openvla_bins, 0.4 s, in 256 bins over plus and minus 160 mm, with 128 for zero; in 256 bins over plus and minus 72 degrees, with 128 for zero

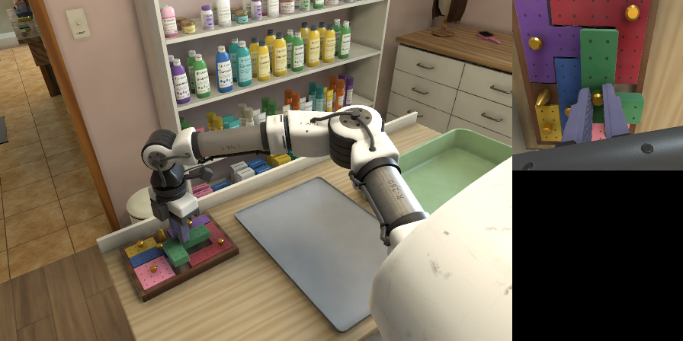R -170 146 849, 5 83 56, 74 34 -57, 13. Base. Camera 668, -5 -82 -57

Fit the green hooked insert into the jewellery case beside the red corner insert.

128 134 132 128 128 128 0 128 128 128
